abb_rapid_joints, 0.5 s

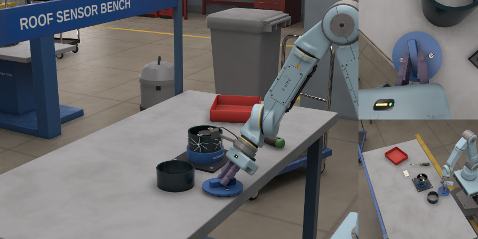R joints -7 15 3 137 92 30 37, 458 158 30, 39 52 -76, 80 -60 0, 15. Torso joints 432. Camera -229 1456 681, 51 -80 -31, -85 -53 -1
MoveAbsJ [-7.4,15.1,3.3,137.2,91.9,29.5,36.9], vmax, fine, tool0;
g_MoveTo 15.2;
Set_torso [431.7];

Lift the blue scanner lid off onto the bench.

MoveAbsJ [-7.4,15.1,3.3,137.2,92.0,29.5,36.8], vmax, fine, tool0;
g_MoveTo 30.3;
